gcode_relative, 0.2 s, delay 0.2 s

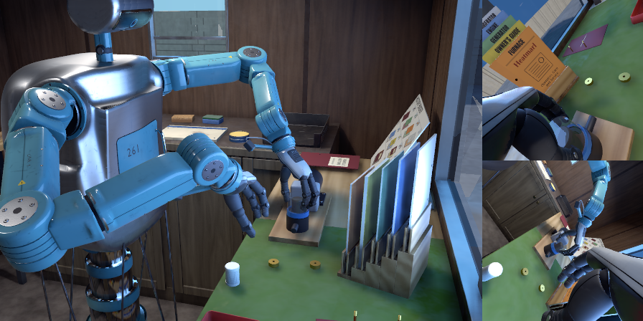R 468 -171 184, 34 14 -93, 0 99 16, 50, tips 15 15 124, 21 79 125, 4 80 125. L 495 138 96, -1 0 -100, -87 49 1, 45, tips 15 -17 124, 22 -76 125, 5 -80 126. Base. Camera 692 -978 602, -28 90 -33, 96 29 -2

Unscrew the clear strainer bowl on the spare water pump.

T2 G91 G1 X0.2 Y-0.7 Z0.3 A0.0 B0.1 C23.4 S30.4
